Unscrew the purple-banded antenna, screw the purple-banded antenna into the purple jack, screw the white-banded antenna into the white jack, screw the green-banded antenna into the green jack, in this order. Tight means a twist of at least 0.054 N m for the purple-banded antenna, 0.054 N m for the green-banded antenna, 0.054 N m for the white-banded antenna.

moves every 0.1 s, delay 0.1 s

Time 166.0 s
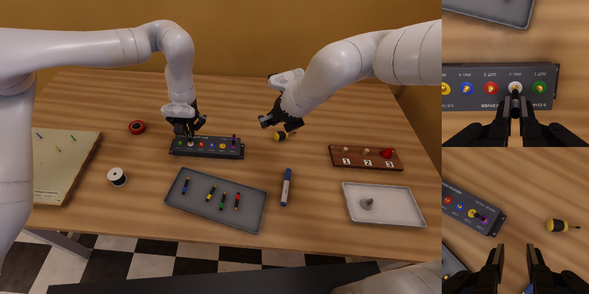C552 R533621366481589542591500541027e578506274 L470645376500600500400500509009e405554334

L500500500
hold
hold
L500491500500495500509
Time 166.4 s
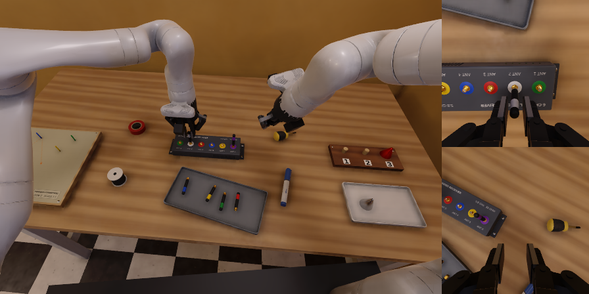C552 R533621366481589542591500541027e578506274 L470645376500600500400500509018e405554334

L500473500500484500500
L497465499501476500500e506473482
L492476498503474499500e501470477
L486489497504474499500e496470474
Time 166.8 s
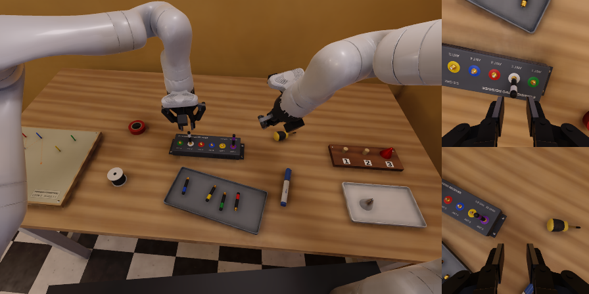C552 R533621366481589542591500541027e578506274 L468634376500600502403501477027e406544327

L483493497505473498500e499466469
L482493497505472497500e501466466
L481493497505472496500
L481494497506472496500
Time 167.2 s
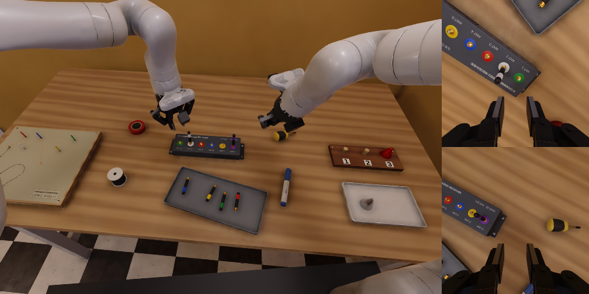C552 R533621366481589542591500541027e578506274 L461631375501600509418506443027e406533316

L482495496506473496500
L482494496505473495500
L481494497505473494500
R498501497500502500500 L484495497505476494500
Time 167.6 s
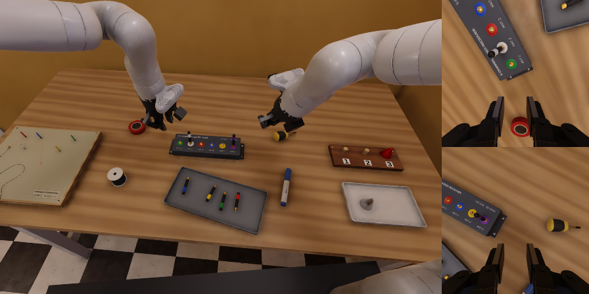C552 R533621366481589542591500541027e578506274 L453629373502598518450517415027e404523304

R493505492499504500500 L489497497503483496500
R489508487499506500500 L492497499502489497500
R488509486499508499500e488500497 L494498499502490497500
R488508486500507499500e486500496 L493498499502490497500
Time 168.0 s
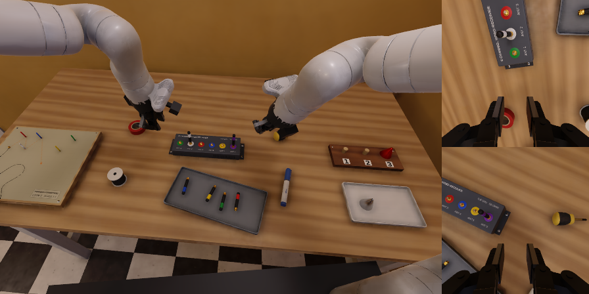C552 R530624362484589542594501534027e576506274 L448627372503597524475524406027e403519296

R488508487500507500500e488500497 L493498498502491498500
R488508486499508500500e488501498 L493497499502490497500
R487508486499507500500e486501498 L494499498502490497500
R488509486500507499500 L493498499502490497500
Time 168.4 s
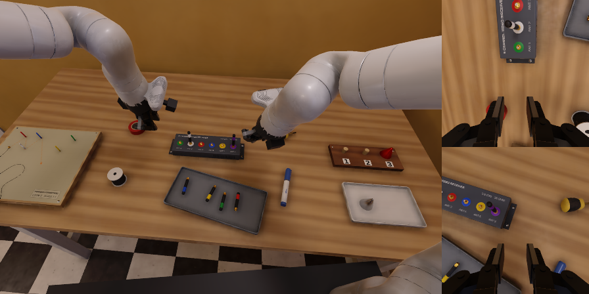C552 R523628355490590543598501522027e569507272 L445627372503596528493528404027e403516290

R488509485500508499500 L494497498502490496500
R486509485500508500500e483502498 L491498499502489496500
R486510484500508500500e479503496 L492497499502488496500
R484511483500509499500e476504495 L492497498502487496500
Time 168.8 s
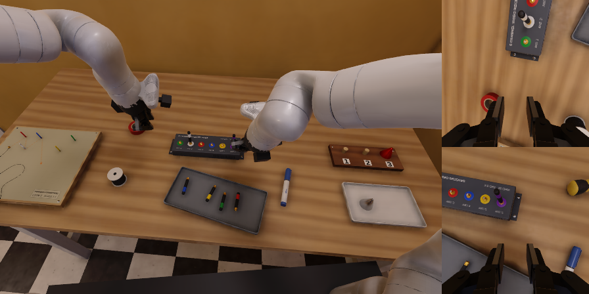C552 R518631349495590544599501511027e564507271 L442625371504595531508530405027e403514287

R484512482500510499500e473505494 L491497498503487496500
R483511481500510500500e472506491 L491497498503487495500
R481514478501511500500e466508486 L490497498503485493500
R477517474501513499500e457512480 L486496498503481492500
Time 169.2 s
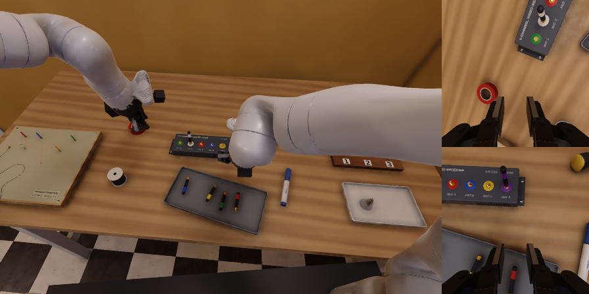C552 R511636341502590544600500495027e553509268 L438624370504594535530532410027e404512281

R476519473501514499500e454516477 L485496497504479491500
R479524476502513500500 L484494497505477490500
R484530481502509500500 L482494496504475488500
R492534490501505499500 L482494497504475487500
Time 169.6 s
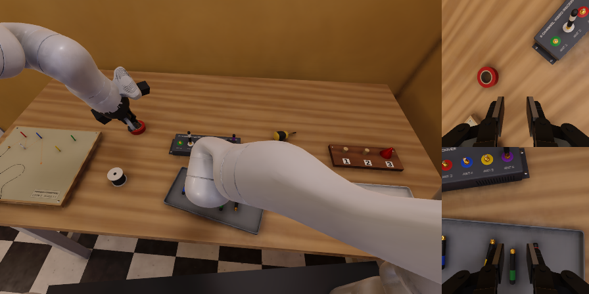C552 R501646330511589545597500475027e534516259 L431622369504590542564530429027e405509273

R497530497 L485496497504480489500
R500517500 L492498499502489495500
hold
L501500500500500500500
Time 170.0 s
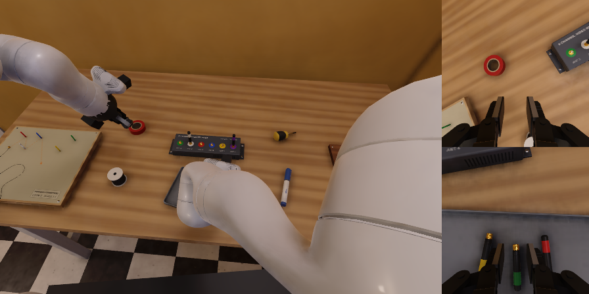C552 R500656328513588545596500473027e521523257 L426621368505588547582523448027e406507266

hold
hold
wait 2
L501500500
hold
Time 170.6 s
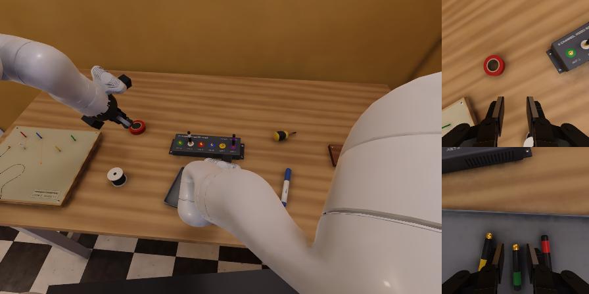C552 R500656328513588545596500473027e521522257 L426621368505588547582523448027e406507266

hold
hold
R500506499499497501500
R501512499499495501500
R502513500500497500500
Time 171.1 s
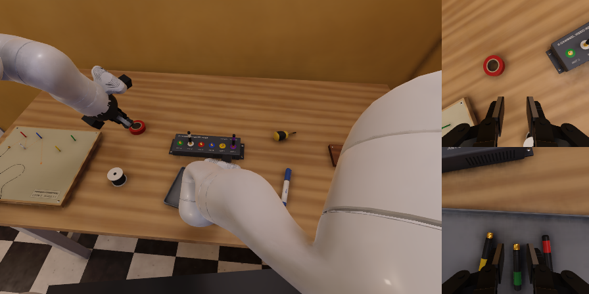C552 R500657328511589545597500475027e522522258 L426621368505588547582523448027e406507266

R500510500
R500505500
hold
hold
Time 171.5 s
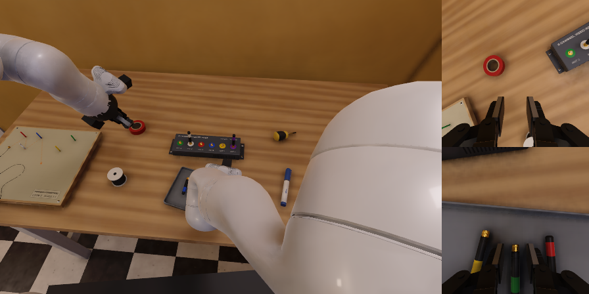C552 R500661328510589545597500477027e518525258 L426621368505588547582523448027e406507266

R500501500500500500479
hold
hold
hold
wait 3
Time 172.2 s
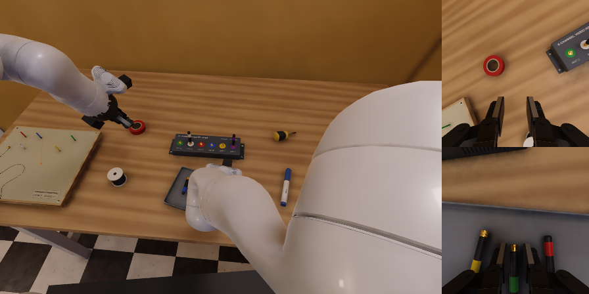C552 R501661328511589545597500477013e519524258 L426621368505588547582523448027e406507266

R499501500
R499493501
R498477502500501502497
R496468506498504506500
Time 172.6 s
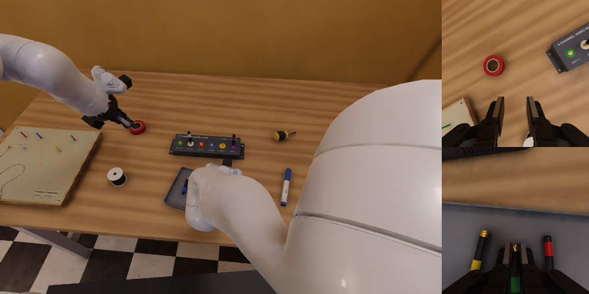C552 R500660328511589545597500477008e519524258 L426621368505588547582523448027e406507266

R493472511496508511500
R491478517494512515500 L500500500
R489480520492514518500
R489483521490515519500 L509499497499497496500
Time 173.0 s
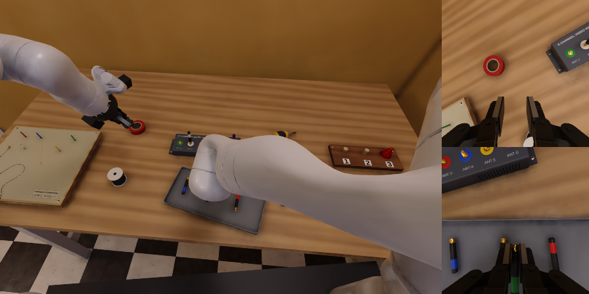C552 R497648333501592540593514466008e534516264 L426621368505588547582523448027e406507266

R488483521490515519500 L524496492496491488500
R489484520489515518500 L534493489494486482500
R489485520488515517500 L535493489492485481500
R489486521488515517500 L536495490492486482500
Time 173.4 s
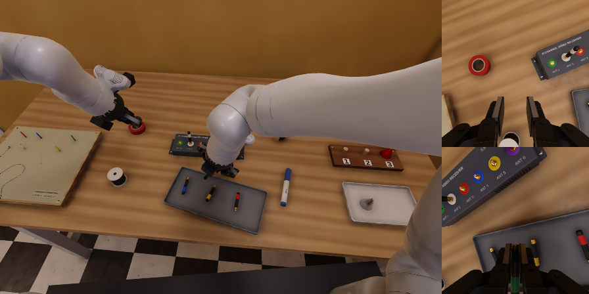C552 R492640343481595526573531439008e547512279 L437619364515589543592503461027e407507265

R488487520487514516500 L537495489491485482500
R489488520486514516500 L538494488490485481500
R488488521485515516500 L537493488489485481500
R488489522484515516500 L538493488488485481500
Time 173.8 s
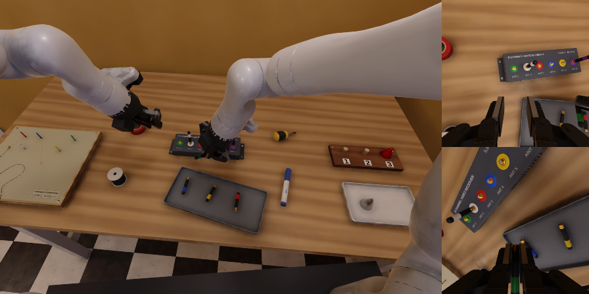C552 R487635350465593516552533421008e552513287 L451616360529588537596477482027e407507265

R487489521483514516500 L539494488487485482500
R489490520484513514500 L536494489488487484500
R494494512490507508500 L520497493493493490500
R498499503496502503500 L505499499
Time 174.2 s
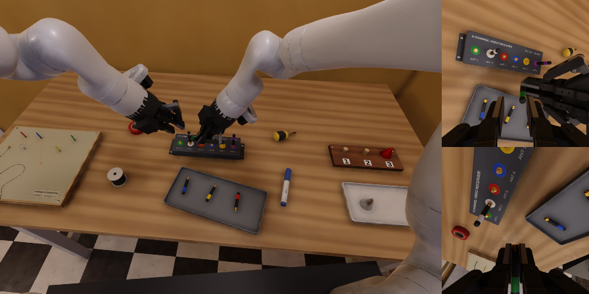C552 R482629360448585504527521406008e555517299 L468613354544585529587451510027e407508267

hold
L499500501500500500500
hold
hold
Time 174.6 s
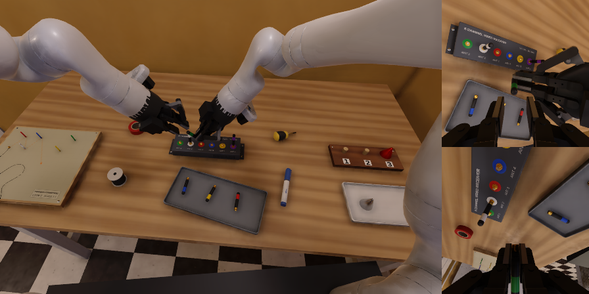C552 R481629360446584502525518405008e555518301 L469613354546584528585449512027e407508267

L505508503
L509516507500500501500
L509517506
L507512505
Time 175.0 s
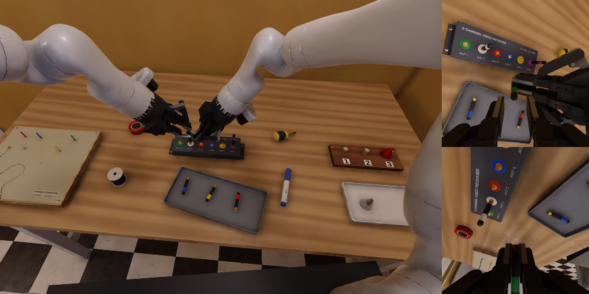C552 R481629360446584502525518405008e555518301 L472617356546584528585450512027e407509272

L506512504
L505511503
L504507502
hold
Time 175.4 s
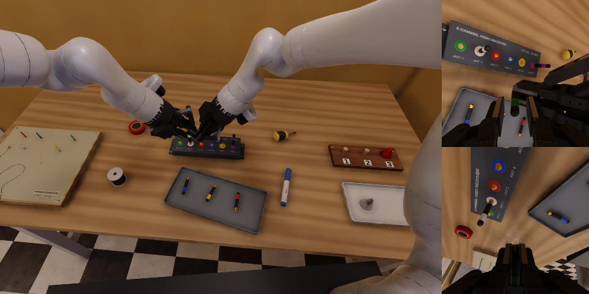C552 R481629360446584502525518405008e555518301 L474622357546584528586450512027e407510278

hold
L500499500500500500479
hold
hold
hold
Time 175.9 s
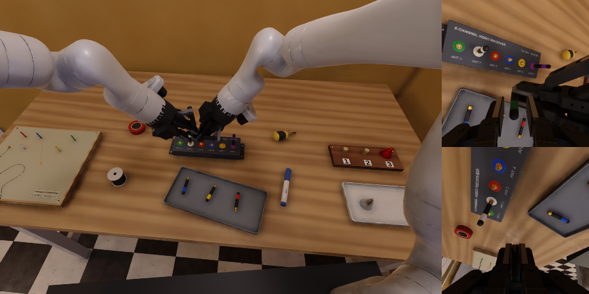C552 R481629360446584502525518405008e555518301 L475623358545584528586450512027e407511278

hold
hold
hold
hold
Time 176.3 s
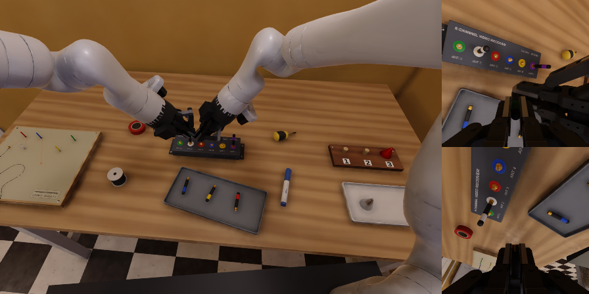C552 R482629360446584502525518405008e555518301 L475623358545584528586450512009e407511278

hold
hold
R500500500500500500518
hold
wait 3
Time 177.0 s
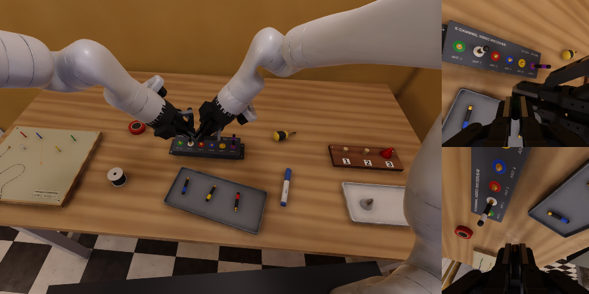C552 R482629360446584502525518405014e555518301 L475623358545584528586450512008e407511278

hold
R508495501501498500500
R521484502504495499500
R528480504509491497500 L498501501496495500500
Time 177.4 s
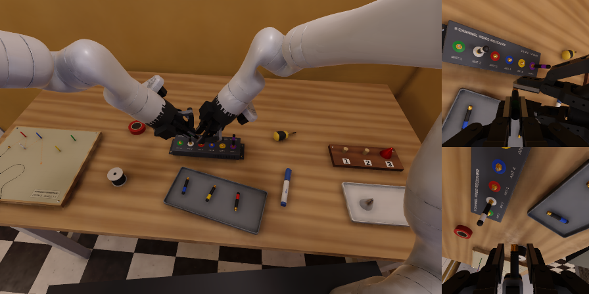C552 R483629360446584502526519405027e556517301 L475623358545584528586450512008e407511278

R525489502513486495500 L495502505491487500500e515500502
R521499501516483493500 L494503509488481499500e524500503
R521499502517481493500 L494502509487478499500e528501503
R522498503518480492500 L493502509486477500500e529502504
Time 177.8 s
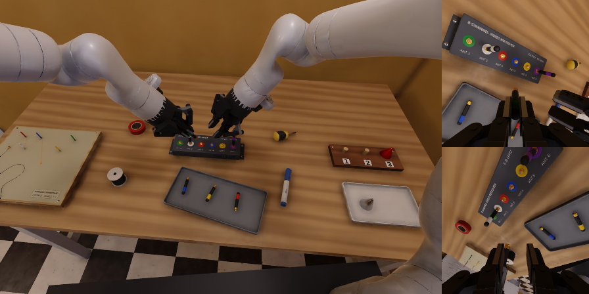C552 R495623362451587509549536421027e563512293 L473624360541588525579452538008e416511279

R524500503517480491500 L494502510486477501500e530504506
R521498502517479490500 L493503510487476502500e531505507
R523499503517479489500 L493503510488475502500e533507507
R523499502516479489500 L493503510488475502500e535509508
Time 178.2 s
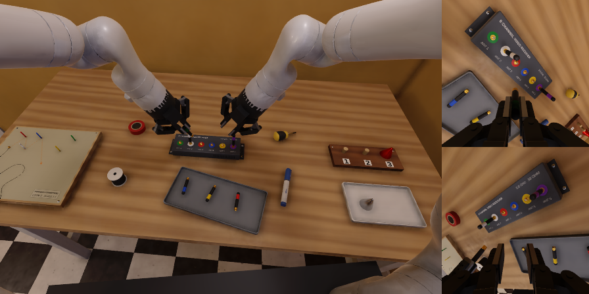C552 R504623363458589517573544448027e566510288 L470624364533592520562463569008e426512282

R524499503516479489500 L493504510488475502500e537511509
R523498502515479488500 L493503510489475502500e538513510
R522498502514480488500 L494503510491476503500e534514510
R521499503513482488500 L494503509492477503500
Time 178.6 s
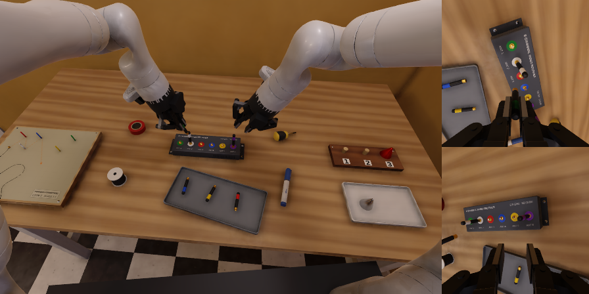C552 R515622364467590527591538486027e570508282 L467626368524596515530478593008e442517285

R520499503512482488500 L494503508492478503500
R519499502511482487500 L492503509492477504500
R520499502511482486500 L494503509493477504500
R520498502511481486500 L494504509493477504500
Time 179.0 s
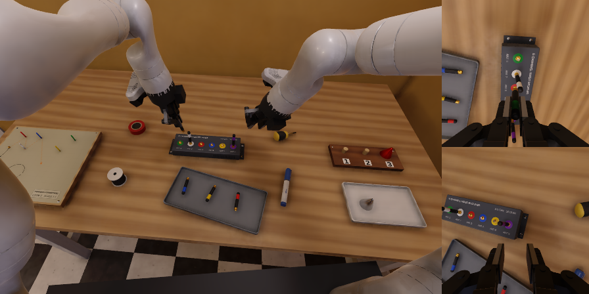C552 R524621365474590536596519520027e573507277 L464626372515598509495491600008e451522290

R518498502509484488500 L494505509494476504500
R510500501505492494500 L495510507495475504500
L496514505495474503500
L497520503496473503500
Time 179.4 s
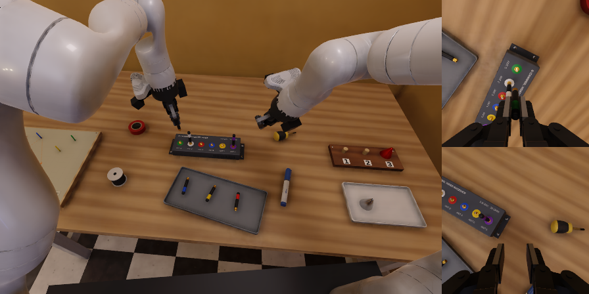C552 R531621366480588542591500542027e574506273 L461629376506600504459499591008e458529297

L499525501497473503500
L501528500498473502500
L499525501499476502500
L499513500499487501500
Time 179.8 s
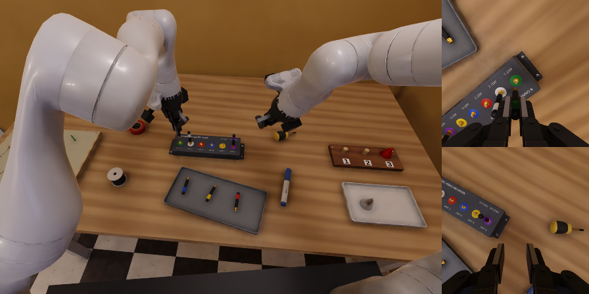C552 R531621366480588542591500542027e574506273 L461640377501600501425500566008e466537301

hold
hold
hold
L500500499
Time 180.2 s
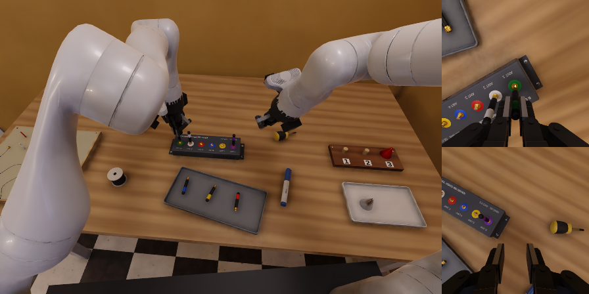C552 R531621366480588542591500542027e574506273 L460643377500600500418500557008e468539302

L500501499
L501502499
L501502499
L500503499
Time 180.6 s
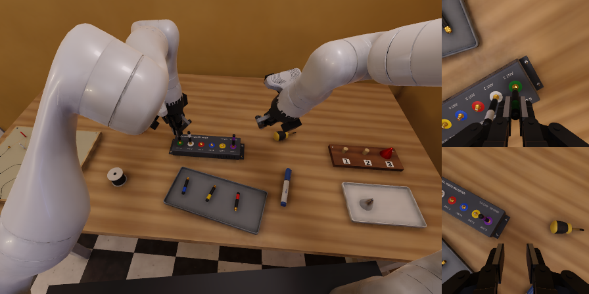C552 R531621366480588542591500542027e574506273 L461644376500600500418500557008e468539302

L499503500e504503499
hold
hold
L499500501
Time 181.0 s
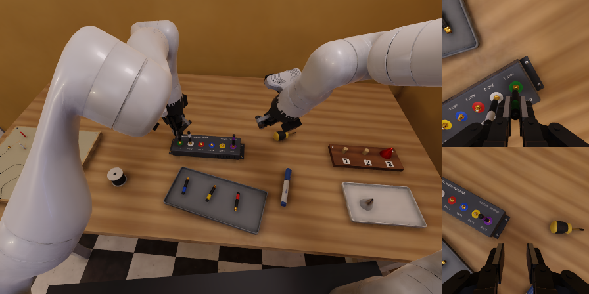C552 R531621366480588542591500542027e574506273 L461644376500600500418500557008e468540302

L499499501
L499498501
hold
L500500500
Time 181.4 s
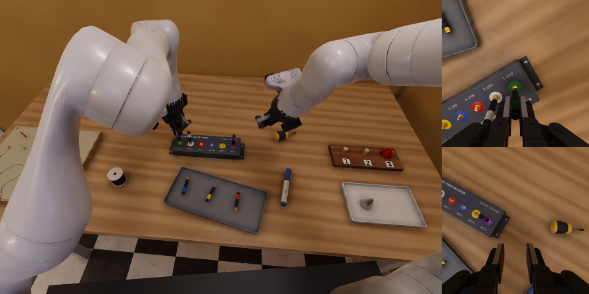C552 R531621366480588542591500542027e574506273 L460643377500600500418500557008e468540302

L500502500
L500503500
L500503500
hold
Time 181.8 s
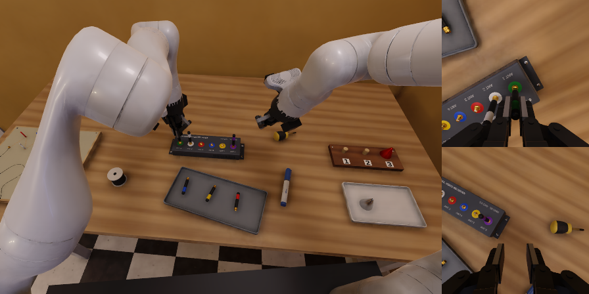C552 R531621366480588542591500542027e574506273 L460644376500600500418500557008e469540302

hold
L499501500500516500500e484490502
L499501500500532500500e468482505
L499501500500536500500e464483507
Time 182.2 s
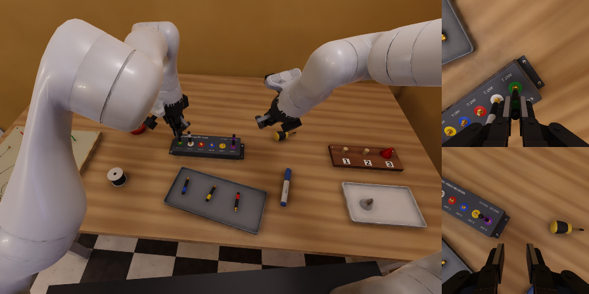C552 R531621366480588542591500542027e574506273 L460644376500600500429500571008e466538303

L499501500500533500500e467487507
L500501500500530500500e470490507
L500501500500529499500e473493507
L500500501500528499500e480496505
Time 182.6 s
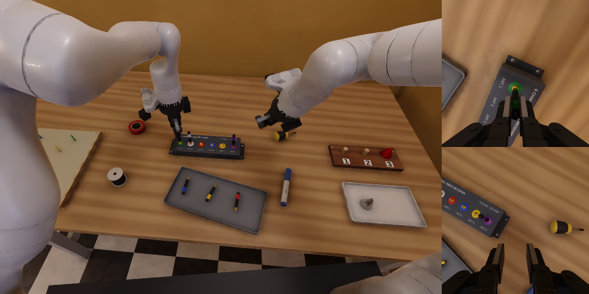C552 R531621366480588542591500542027e574506273 L460644377499600500472500596008e451532306

L500500500500528500500
L500500500500528500500
L500500500500528499500
L500500500500528499500
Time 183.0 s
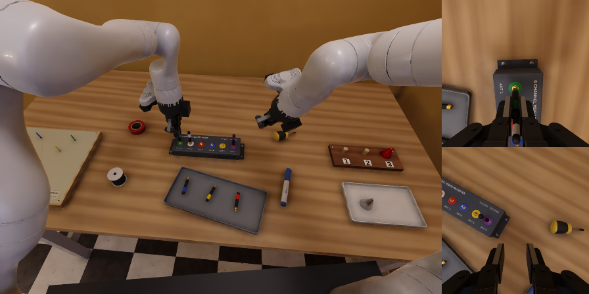C552 R531621366480588542591500542027e574506273 L460644377499600500516500599008e445531307

L500500500500528500500
L500500500500528500500
L500500500500528500500
L500500500500528500500
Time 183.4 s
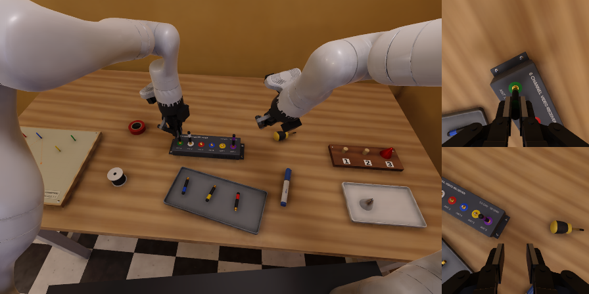C552 R531621366480588542591500542027e574506273 L460644377500600500557500582008e441530309

L500500500500528500500
L500500500500528500500
L500500500500528500500
L500500500500528500500
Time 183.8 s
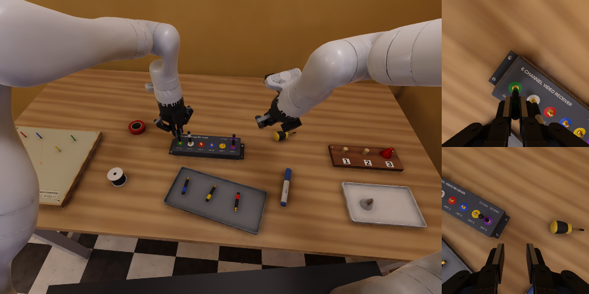C552 R531621366480588542591500542027e574506273 L460644377500600501590500545008e436530310

L500500500499528500500
L500500500499528500500
L500500500500528500500
L500500500500528500500
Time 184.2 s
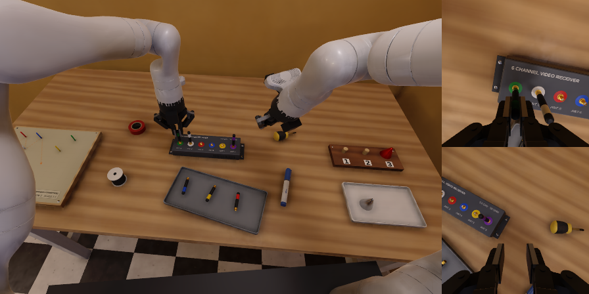C552 R531621366480588542591500542027e574506273 L461644377500600500600500507008e433531312

L500500500500528499500
L500500500500528499500
L500500500500528500500
L500500500500529500500
